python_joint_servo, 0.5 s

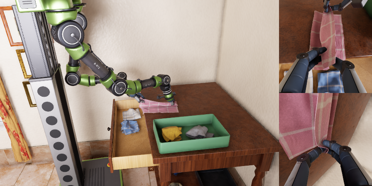R joints -25 28 58 -11 -72 -49, 664 88 814, 38 58 -72, -2 78 62, 0, tips 0 -5 146, 12 2 147, -12 5 148. L joints 2 -21 108 54 -68 44, 461 131 813, 69 -14 -71, -22 -97 -3, 0, tips 0 -2 140, 12 -5 145, -12 -6 145. Torso joints 650. Base. Camera 256 -1214 1542, 12 89 -43, 99 -16 -5
right.servo_j([-0.441, 0.487, 1.019, -0.195, -1.253, -0.856])
right.gripper.move(0.000)
right.move_thumb(0.000, -0.005, 0.146)
right.move_index(0.012, 0.002, 0.147)
right.move_middle(-0.012, 0.005, 0.148)
left.servo_j([0.042, -0.365, 1.887, 0.945, -1.179, 0.768])
left.gripper.move(0.000)
left.move_thumb(0.000, -0.002, 0.140)
left.move_index(0.012, -0.005, 0.145)
left.move_middle(-0.012, -0.006, 0.145)
torso.move(0.650)
base.move(0.000, 0.000, 0.000)

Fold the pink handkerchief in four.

right.servo_j([-0.431, 0.482, 0.989, -0.196, -1.220, -0.852])
right.move_thumb(0.000, 0.011, 0.137)
right.move_index(0.012, -0.012, 0.141)
right.move_middle(-0.012, -0.009, 0.141)
left.servo_j([0.027, -0.361, 1.844, 0.959, -1.154, 0.737])
left.move_thumb(0.000, -0.019, 0.128)
left.move_index(0.012, 0.014, 0.134)
left.move_middle(-0.012, 0.012, 0.135)
